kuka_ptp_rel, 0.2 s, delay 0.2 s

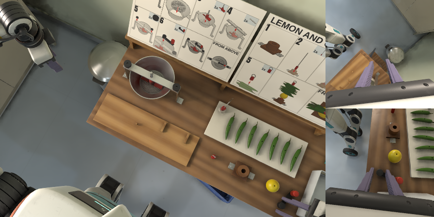R joints 29 64 -29 59 -86 89 -108, 416 -499 783, 1 45 -89, 100 -1 0, 40. L joints 151 66 -147 101 -68 88 172, 413 414 1036, 0 -1 -100, 52 86 -1, 42. Torso joints 364. Base. Camera 283 -59 1915, 19 11 -97, 51 -86 0

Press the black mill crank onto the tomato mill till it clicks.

R: PTP_REL {A1 -0.04, A2 0.03, A3 0.02, A4 0.05, A5 0.03, A6 -0.02, A7 0.01}
R: GRIP(0.3)
